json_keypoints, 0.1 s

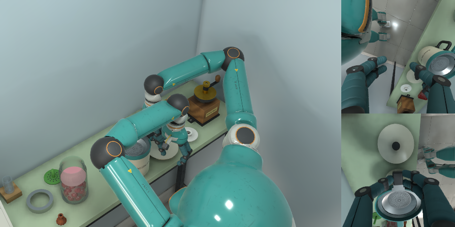R 406 -261 130, -2 4 -100, -94 34 3, 16, tips 0 -17 145, 12 15 146, -12 16 146. L 258 -130 217, 0 0 -100, 100 -2 0, 49, tips 0 34 145, 12 -32 146, -12 -33 147. Base. Camera -164 911 1477, 28 -67 -69, -89 -45 7
{"right": {"points": [408.0, -265.9, 250.4, 422.9, -267.4, 130.0, 389.5, -255.3, 131.0], "thumb": [0.0, -17.1, 144.5], "index": [11.5, 15.5, 146.4], "middle": [-11.5, 15.6, 146.1]}, "left": {"points": [258.5, -130.2, 336.6, 292.9, -131.3, 216.6, 223.7, -129.6, 216.7], "thumb": [0.0, 33.8, 144.9], "index": [11.5, -32.3, 146.2], "middle": [-11.5, -32.6, 146.5]}, "base": [0.0, 0.0, 0.000]}

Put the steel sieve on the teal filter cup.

{"right": {"points": [408.1, -265.8, 251.4, 416.6, -265.2, 131.2, 395.8, -257.6, 131.8], "thumb": [0.0, -14.1, 143.1], "index": [11.5, 13.0, 145.4], "middle": [-11.5, 13.1, 145.1]}, "left": {"points": [258.6, -130.1, 336.4, 293.2, -131.2, 216.4, 223.7, -129.5, 216.5], "thumb": [0.0, 33.5, 145.0], "index": [11.5, -32.5, 146.2], "middle": [-11.5, -32.9, 146.6]}}
